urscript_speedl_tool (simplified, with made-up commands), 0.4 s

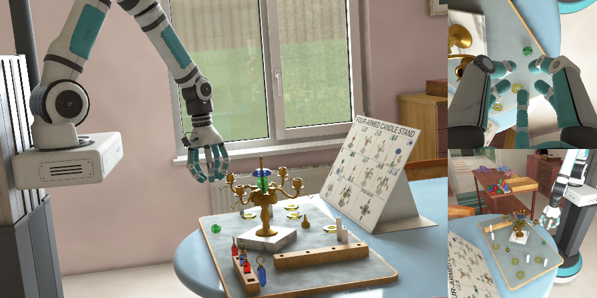R -70 354 1596, 6 100 -6, -13 7 99, 39, tips 0 -28 147, 27 -9 147, 16 23 147, -16 22 147, -26 -9 147. Base. Camera 543, -2 17 99, 100 9 0

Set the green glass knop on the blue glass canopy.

speedl(in_tool([0.040, 0.036, 0.194, 0.05, -0.03, -0.35]), a=5)
rq_move(191)
set_thumb([0.000, 0.000, 0.000])
set_index([0.000, 0.000, 0.000])
set_middle([0.000, 0.000, 0.000])
set_ring([0.000, 0.000, 0.000])
set_little([0.000, 0.000, 0.000])
set_base([0.000, 0.000, 0.000])
